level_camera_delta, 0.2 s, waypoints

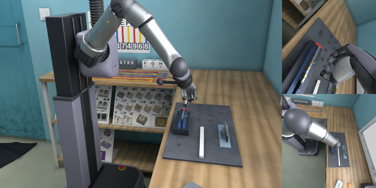R 183 445 988, 10 98 -15, 48 8 87, 4, tips 15 27 90, 15 52 91, 5 36 62, -8 34 55. Base. Camera 537, -1 37 93, 100 3 0

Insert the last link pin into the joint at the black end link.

R501508502504477505501t500499500i500501500m500500500r500500500 B500500500
